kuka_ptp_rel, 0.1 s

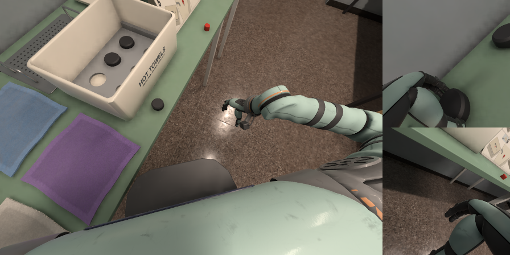R joints 16 74 -27 144 65 -83 76, 345 -240 751, -20 0 -98, 95 26 -19, 73, tips 12 -3 104, 18 82 105, 3 82 106. L joints 4 75 18 64 72 -70 55, 402 774 802, -1 0 -100, -51 -86 0, 52, tips 13 -7 105, 18 -72 106, 3 -72 105. Torso joints 156. Base. Camera 177 -14 1239, 30 -12 -95, -22 -97 6

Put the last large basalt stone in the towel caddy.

R: PTP_REL {A1 0.16, A2 0.35, A3 0.30, A4 0.35, A5 0.39, A6 -0.15, A7 0.29}
R: GRIP(73.3)
L: PTP_REL {A1 1.18, A2 -1.76, A3 2.74, A4 0.15, A5 -1.66, A6 -2.38, A7 -0.82}
L: GRIP(37.0)
SET_torso({t1 -1.8})
